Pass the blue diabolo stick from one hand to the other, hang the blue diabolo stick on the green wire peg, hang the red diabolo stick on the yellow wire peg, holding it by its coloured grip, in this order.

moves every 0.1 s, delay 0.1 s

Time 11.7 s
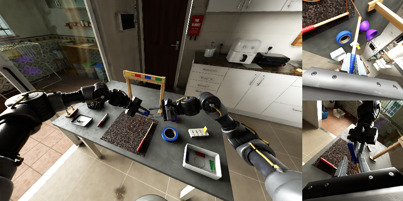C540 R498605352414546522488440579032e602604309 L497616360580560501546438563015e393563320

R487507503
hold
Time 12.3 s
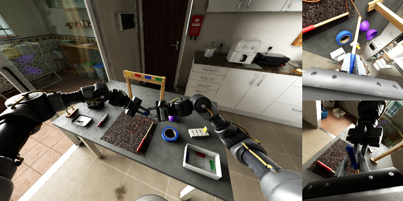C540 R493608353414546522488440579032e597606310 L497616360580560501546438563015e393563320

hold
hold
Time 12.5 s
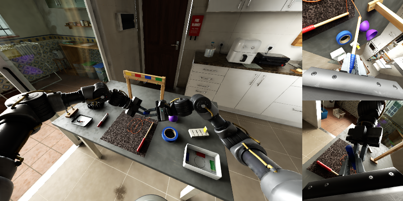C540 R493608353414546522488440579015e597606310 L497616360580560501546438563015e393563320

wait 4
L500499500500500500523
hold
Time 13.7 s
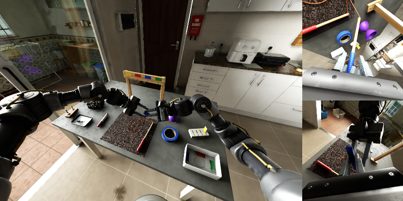C540 R493608353414546522489441580015e597606310 L493613359580560501547438563038e391562318

R502496510495510504500 L466482496506504504500e478476487
R504495514494513505500 L469489494509506507500
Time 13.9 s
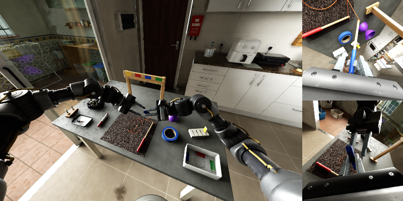C540 R493608355414545525494443582015e597607310 L486609359579562501549437560038e386559316

R504495516493514506500 L476496493511506509500
R505494518493516506500 L482501492512507510500
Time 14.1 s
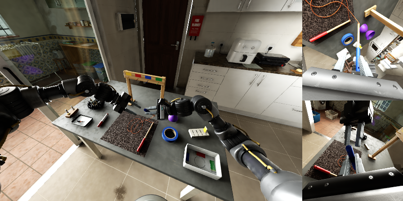C540 R494607358415543531503446584015e597608309 L481607358575566502554436554038e382553314

R505494518492516506500 L487505492511507509500
R505494518492516506500 L489507493511507509500
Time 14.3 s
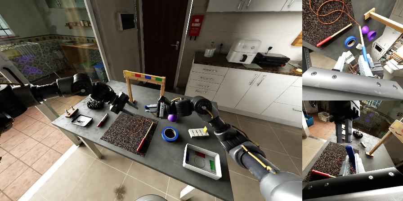C540 R495605362417541538515451586015e597609308 L477608356571570505561435545038e380550312

R505495518492516506500 L491508493511507509500
R505495518492517506500 L492509492512507509500
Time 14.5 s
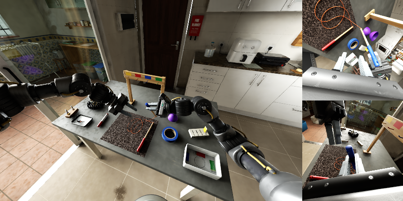C540 R496604365420540545527458587015e596610308 L475609355567574507567436537038e379549312

R505494517493517506500 L493510492512507509500
R505494517493517506500e488504501 L494510491512507509500
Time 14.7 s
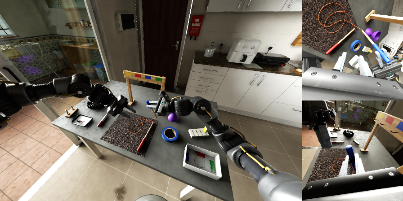C540 R497603369424540552539464585015e594611308 L473611353562577510573438529038e379547311

R505494517492516506500e488503502 L495511490511507509500
R506495517492516506500e488501504 L496512489511507509500
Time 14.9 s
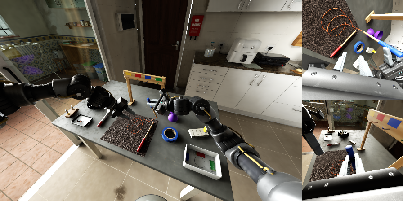C540 R498602372429539558550470582015e592611308 L472613351558580514578440520038e379546311

R507495517492517506500e488499505 L497513489511507509500
R506495516492516505500e487498506 L499513488511507509500
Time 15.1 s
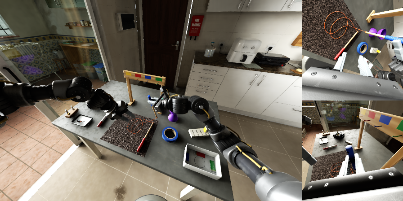C540 R499601376434540563560477577015e590611308 L471616349554583518582444511038e379545311

R506494516492516506500 L500514486512507509500
R506494516492516506500 L500516484512507509500
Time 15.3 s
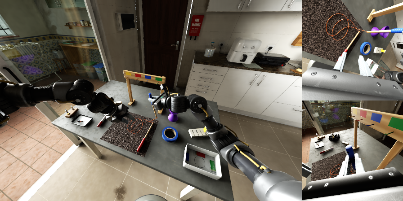C540 R500600379440542568569484571015e588611310 L471618347549584522586449503038e380545312

R507495516492517506500 L502517483512506509500
R506495515492517505500 L504518483511506509500
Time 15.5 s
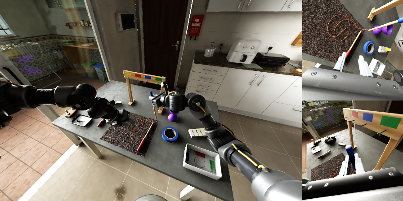C540 R502599383446543572577492563015e585611311 L471622343545585527589455494038e381546313

R506495515493516505500 L505519481511507509500
R506495514493516505500 L506519481511507509500
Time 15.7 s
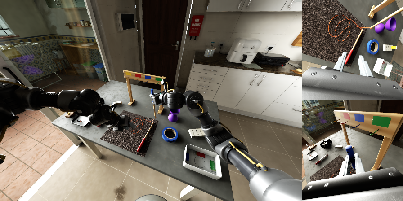C540 R503598386453545576584498554015e582609313 L472626340541586532591461487038e384547315

R507495513492516506500 L506520480512507510500e529507517
R506495512493514505500e477494507 L507520481512507509500e534508518
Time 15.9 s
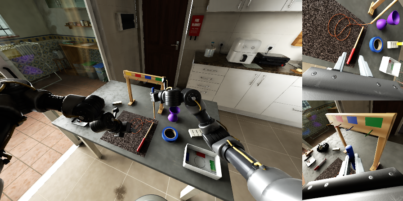C540 R504597389460548578590504544015e578608314 L473630336537585537593469480038e388549317

R506496511494513505500 L507522482512507509500
R505498509494512504500 L508524484511506509500
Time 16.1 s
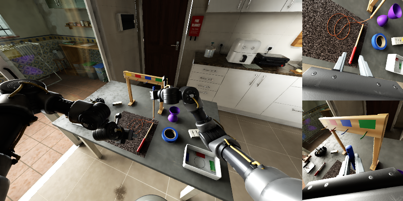C540 R505596391465550579593509535015e574606316 L475634332533584542593477472038e395551321

R504495508495510503500 L509521488510506508500
R503497505496508502500 L510521491509505507500
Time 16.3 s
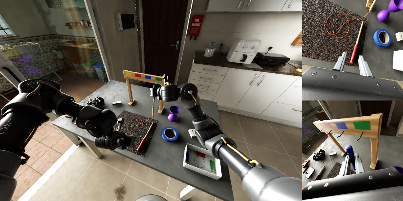C540 R506595393470552580595513527015e569606317 L476639329530583547593485467038e403554325

R503498504497506502500 L509520494508504506500
R502498503498505502500 L509518498507504505500
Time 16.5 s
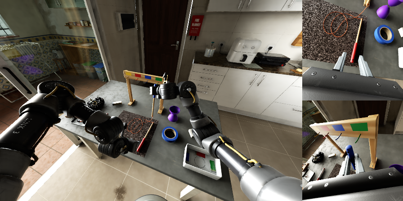C540 R507595394474554580596515521015e565604317 L478643327528581551592491463038e412557328

R502499503 L508515500505503504500
R502501503499502500500 L506513501504502503500
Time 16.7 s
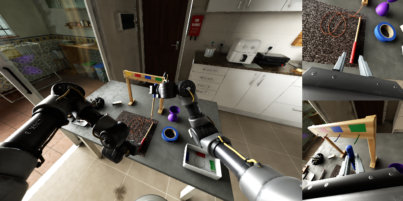C540 R507595395475555580597517518015e563604318 L480647327527580554592496460038e420560329

R501501503 L504508501502501502500
L502504501
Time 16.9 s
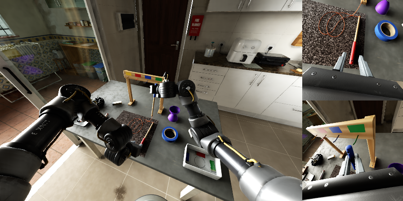C540 R508595396476555580597517517015e563604318 L481649327526579556591499459038e424563330

R500499500
hold
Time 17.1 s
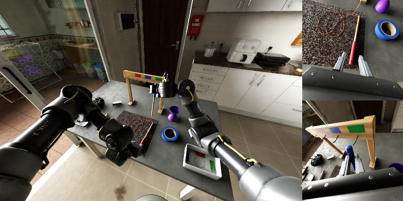C540 R508595396476555580597517517015e564603318 L482650327526579556591500459038e425563330

hold
hold
R500500502501497501500
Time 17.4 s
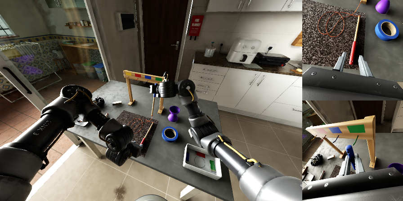C540 R508595396476555580597517517015e564603318 L482650327526579556591499459038e425563330

R501499504502495502500
R502499504502496502500
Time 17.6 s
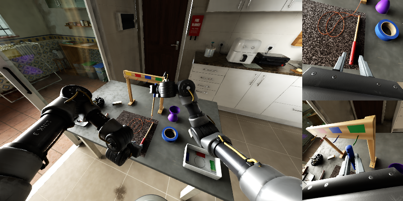C540 R507595396475555580597517518015e565603318 L482650327526579556591499459038e425563330

R502500503
R501501503
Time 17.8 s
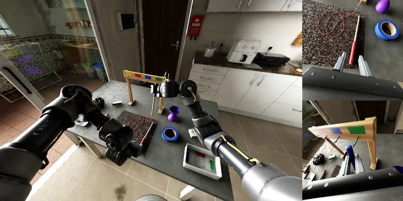C540 R508595397472553580596518521015e569603318 L482650327526579556591499459038e425563330

R501502504
R501502504
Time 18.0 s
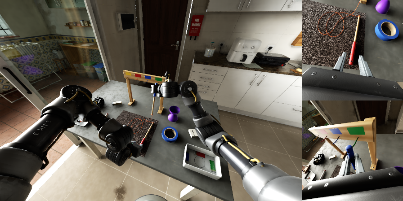C540 R508595398471553580596519522015e570603318 L482649327526579556591499459038e425563330

R502502505
R503502506
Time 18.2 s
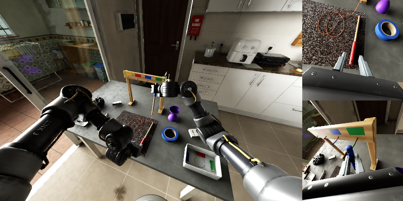C540 R508595399472553580596519522015e571602319 L482650327526579556591499459038e425563330

R503502507501500500500
R503502508504500499500
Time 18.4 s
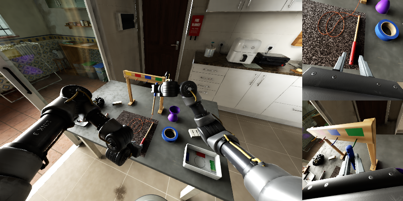C540 R509596400471553580596519522015e572602319 L482649327526579556591499459038e425563330

R503502509507500497500
R504502510511500496500
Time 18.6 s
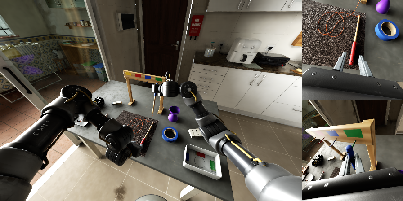C540 R509596402472552581596518522015e575601319 L482650327526579556591499459038e425563330

R504501510514500495500
R505501510513499495500
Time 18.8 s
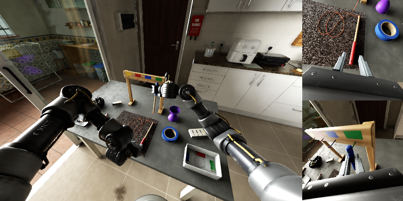C540 R510597404474547584596513523015e581600319 L482650327526579556591499459038e425563330

R505500509511499496500
R503500507507500498500
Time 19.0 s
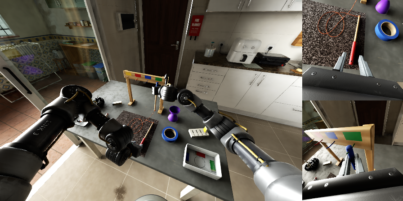C540 R511597406475540588597507524015e587597319 L482649327526579556591499459038e425563330

R502501505
hold
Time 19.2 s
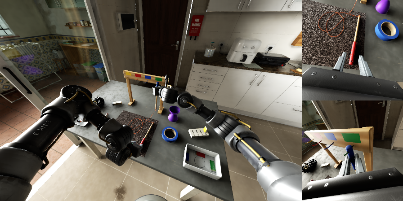C540 R512597408475535590597504525015e590595320 L482650327526579556591499459038e425563330

hold
hold
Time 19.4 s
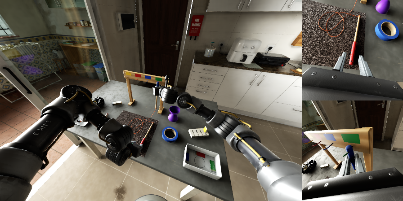C540 R512597408476534591597504525015e590595320 L482650327526579556591499459038e425563330

R500500500
hold
R500500500500500500518
hold
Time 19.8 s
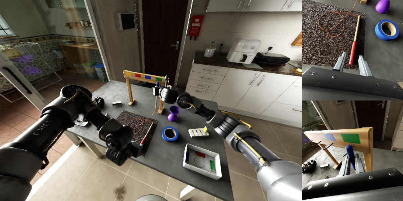C540 R512597408476535591597504524015e590595320 L482650327526579556591499459038e425563330

hold
hold
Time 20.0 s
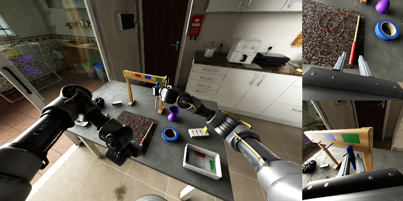C540 R512597408476535591597504525025e590595320 L482650327526579556591499459038e425563330

hold
hold
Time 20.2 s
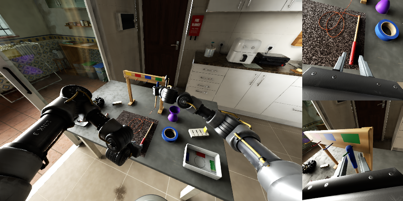C540 R512597408476535591597504525033e590595320 L482650327526579556591499459038e425563330

R502499492
R507497478
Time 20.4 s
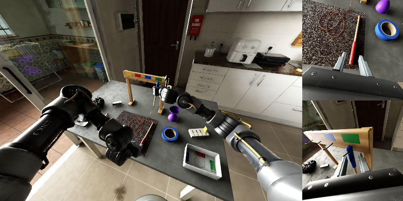C540 R512597408476535591597504524033e590595320 L482650327526579556591499459038e425563330

R513495465
R520494457
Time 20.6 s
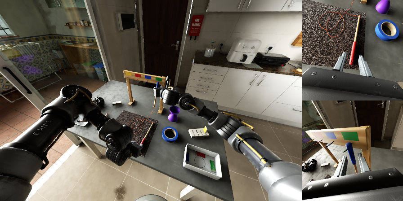C540 R514597403476535591597504525033e592596318 L482650327526579556591499459038e425563329

R525493458500500500528e520521478
R527494463e514524478
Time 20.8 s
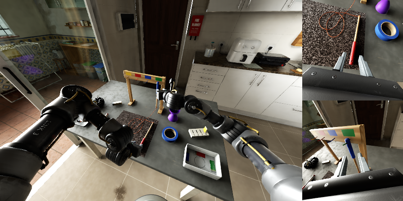C540 R518595394476535591597504525033e597598315 L482649327526579556591499459038e425563330

R525495471e507522481
R522496477e501518486
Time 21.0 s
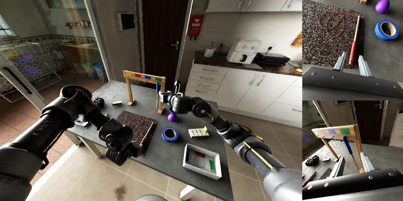C540 R524594387475535591597504525056e600603311 L482650327526579556591499459038e425563330

R515497485e497513491
R508499493
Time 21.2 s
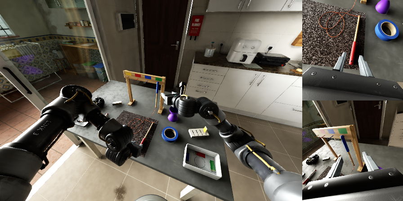C540 R528593382475534591597504525061e601607307 L482650327526579556591499459038e425563330

R502500499
hold
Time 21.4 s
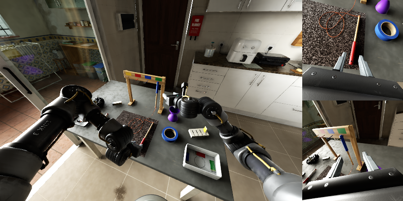C540 R529593381475534591597504525061e601609306 L482650327526579556591499459038e425564330

hold
hold
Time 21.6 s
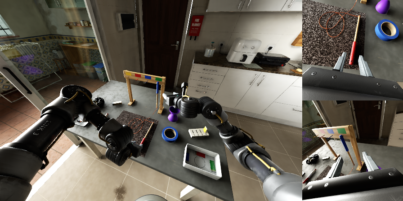C540 R529593381475535591597504525061e601609306 L482650327526579556591499459038e425564330

hold
hold
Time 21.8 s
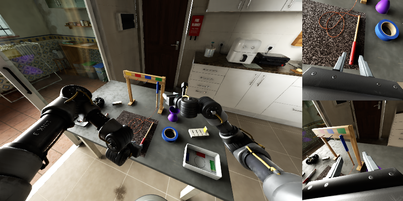C540 R529593382476535591597504525061e601609306 L482650327526579556591499459038e425564330

hold
hold
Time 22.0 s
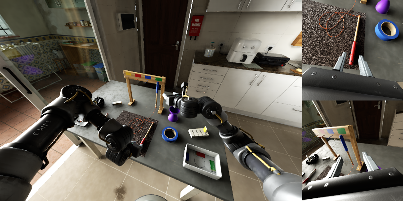C540 R529593382476535591597504525061e601609306 L482650327526579556591499459038e425564330

hold
hold
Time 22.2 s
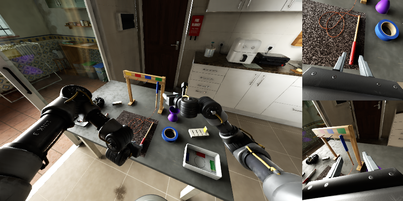C540 R529593382476535591597504525061e601609306 L482650327526579556591499459038e425564330

hold
hold
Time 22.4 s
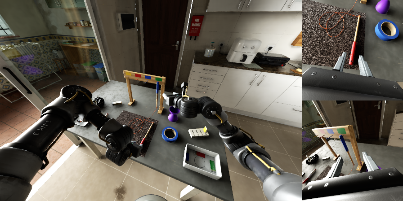C540 R529593382476535591597504525061e601609306 L482650327526579556591499459038e425564330

L504510504
L507520507501499501500e493522497
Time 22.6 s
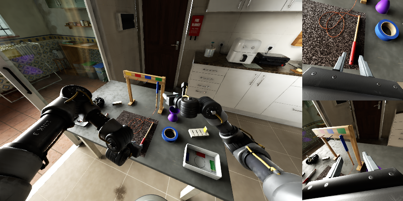C540 R529593382476535591597504525061e601609306 L482650328526579556591499459038e425564330

L506524508e492523495
L505521507
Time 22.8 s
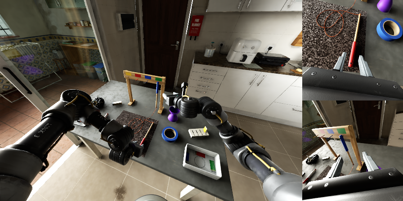C540 R529593382476535591597504525061e601609306 L484655329525579556591501459038e423568329

L503516505
L502512503
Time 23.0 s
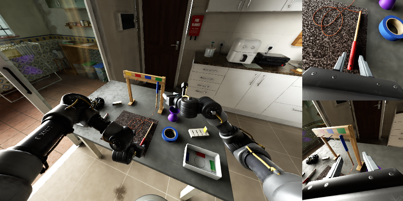C540 R529593382476535591597504525061e601609306 L484659331524579557592501460038e421572328

L501506501
hold
